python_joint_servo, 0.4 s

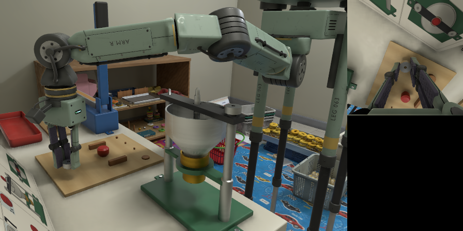R joints -9 110 117 53 58 82 -59, 877 -164 855, 0 0 -100, 39 -92 0, 25. Torso joints 604. Camera 1096 428 1158, -64 -70 -31, -74 67 1
arm.servo_j([-0.164, 1.924, 2.047, 0.926, 1.005, 1.433, -1.035])
arm.gripper.move(0.025)
torso.move(0.604)

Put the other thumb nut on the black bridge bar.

arm.servo_j([-0.354, 1.977, 1.869, 1.097, 1.075, 1.512, -1.359])
arm.gripper.move(0.012)
